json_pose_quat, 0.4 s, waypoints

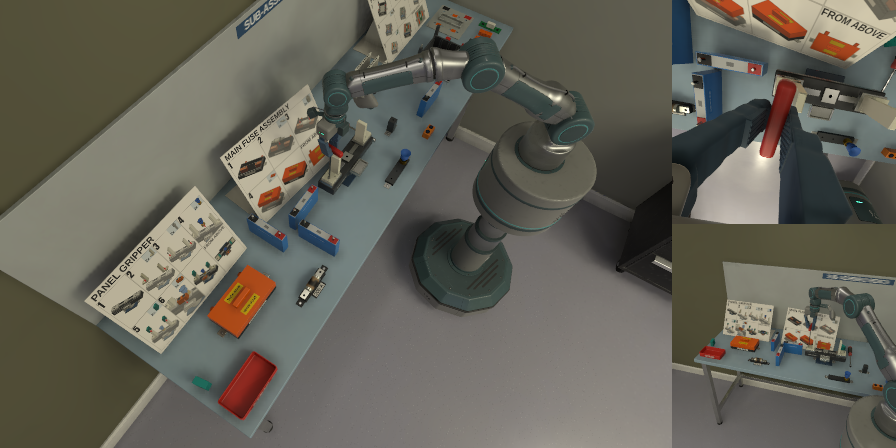R 471 574 263, -1 0 -100, 19 -98 0, 17. Base. Camera -131 1174 1334, 32 -35 -88, -66 -75 6
{"arm": {"position": [0.471, 0.574, 0.263], "rotation": [0.000, 0.995, 0.098, -0.003], "gripper": 0.017}, "base": [0.000, 0.000, 0.000]}

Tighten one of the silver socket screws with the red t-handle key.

{"arm": {"position": [0.471, 0.575, 0.259], "rotation": [-0.005, 0.995, 0.098, -0.001], "gripper": 0.000}}
